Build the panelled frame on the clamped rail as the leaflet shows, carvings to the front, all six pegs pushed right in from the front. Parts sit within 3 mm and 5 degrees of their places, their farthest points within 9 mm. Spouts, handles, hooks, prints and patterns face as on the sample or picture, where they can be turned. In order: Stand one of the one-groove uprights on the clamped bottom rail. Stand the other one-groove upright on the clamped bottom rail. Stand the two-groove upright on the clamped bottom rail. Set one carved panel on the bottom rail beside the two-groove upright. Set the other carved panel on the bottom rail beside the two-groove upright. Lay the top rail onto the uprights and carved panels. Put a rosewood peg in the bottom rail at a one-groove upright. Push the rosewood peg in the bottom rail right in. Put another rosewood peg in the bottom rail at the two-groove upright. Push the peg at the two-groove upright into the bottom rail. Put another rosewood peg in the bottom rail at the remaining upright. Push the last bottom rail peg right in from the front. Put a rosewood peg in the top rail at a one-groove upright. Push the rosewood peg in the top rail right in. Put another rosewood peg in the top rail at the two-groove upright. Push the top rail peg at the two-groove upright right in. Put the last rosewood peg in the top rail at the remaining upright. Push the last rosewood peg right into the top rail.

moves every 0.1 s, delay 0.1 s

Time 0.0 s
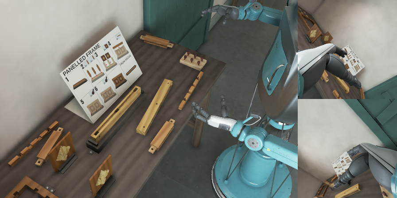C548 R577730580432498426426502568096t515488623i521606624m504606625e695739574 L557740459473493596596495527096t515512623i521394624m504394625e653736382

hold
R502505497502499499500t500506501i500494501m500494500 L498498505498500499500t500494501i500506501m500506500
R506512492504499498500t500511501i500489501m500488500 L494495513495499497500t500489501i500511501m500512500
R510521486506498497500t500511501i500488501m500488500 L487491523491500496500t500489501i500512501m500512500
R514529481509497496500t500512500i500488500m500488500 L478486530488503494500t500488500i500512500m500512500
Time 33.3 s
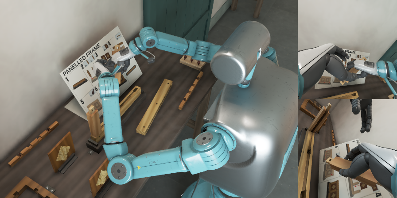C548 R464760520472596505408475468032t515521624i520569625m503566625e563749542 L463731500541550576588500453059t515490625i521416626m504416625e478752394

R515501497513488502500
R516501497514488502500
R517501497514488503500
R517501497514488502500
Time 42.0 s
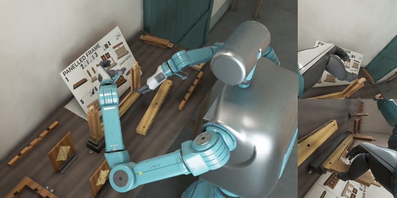C548 R495775514443567547440505420060t515509624i521584625m504584625e589760553 L465733498549534580586499448060t515490625i521416626m504416625e479755388

R508498498498517505500 L469499458494498503500
R508499500497518506500 L469497459494498503500
R508500503497518507500 L470496460494498504500
R508500504497517507500 L472497463494498504500
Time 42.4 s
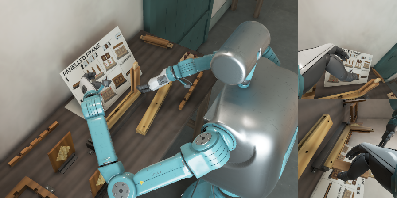C548 R498774514451565558422496438060t515509624i521584625m504584625e589767547 L451732481544543579587500451060t515490625i521416626m504416625e479749375

R508501506497517508500 L478497471495499503500
R508502507497517508500 L485497480497499502500
R509503510497516509500 L493499491
R509502511497516509500 L497500497
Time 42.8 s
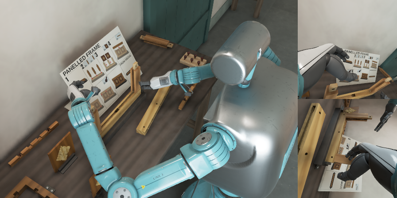C548 R502774517459563566410484459060t515509624i521584625m504584625e591774541 L442731470541550577588500453060t515490625i521416626m504416625e479745369

R509503513497516510500
R509504514496515511500e513510492
R510505516496514511500e516508495
R511505517496514511500e517508494
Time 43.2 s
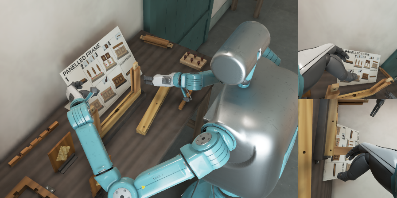C548 R506776523465561571407468482060t515509624i521584625m504584625e596780537 L442731469541550577588500453060t515490625i521416626m504416625e479745368

R512505518495514512500e519508494
R512505519495513513500
R512505520495512513500
R513505521494511513500
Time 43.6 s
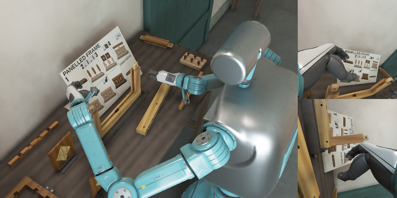C548 R512777531468560573413451502060t515509624i521584625m504584625e604783535 L442731469541550577588500453060t515490625i521416626m504416625e479745368

R514506522493511514500
R514506524493510514500
R514506526493510514500
R513506526492509514500e520497503
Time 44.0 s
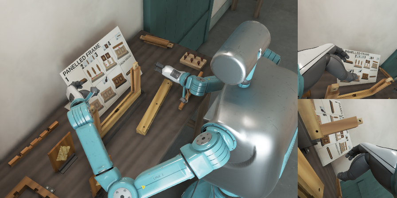C548 R517780540467561572426436521060t515509624i521584625m504584625e614784533 L442731469541550577588500453060t515490625i521416626m504416625e479745368

R513507527491509514500e519496504
R512506529491508514500
R511506531490508514500
R510505532490507514500
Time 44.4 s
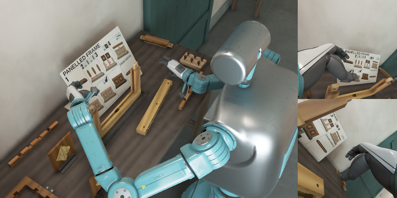C548 R523782552463563569445426538060t515509624i521584625m504584625e622783534 L442731469541550577588500453060t515490625i521416626m504416625e479745368

R508505534489507514500
R507505536489507514500e509494506
R504505538488507513500
R503505540488507513500
